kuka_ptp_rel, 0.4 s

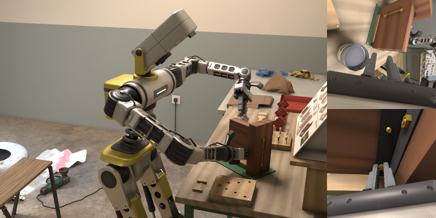R joints 68 10 -109 89 -32 -28 -93, 456 179 893, 50 83 -26, 85 -40 35, 12. L joints 98 102 -104 97 138 -78 -24, 336 406 1007, 21 -74 -64, -29 -67 68, 24. Torso joints 426. Base. Camera 880 -1400 1667, -45 83 -33, 88 47 0

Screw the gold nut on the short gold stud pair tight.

R: PTP_REL {A1 3.80, A2 -6.39, A3 -11.29, A4 -0.37, A5 -5.60, A6 -18.80, A7 -19.93}
R: GRIP(26.8)
L: PTP_REL {A1 -0.06, A2 -0.01, A3 -0.15, A4 -0.05, A5 0.04, A6 0.11, A7 -0.20}
SET_torso({t1 1.0})
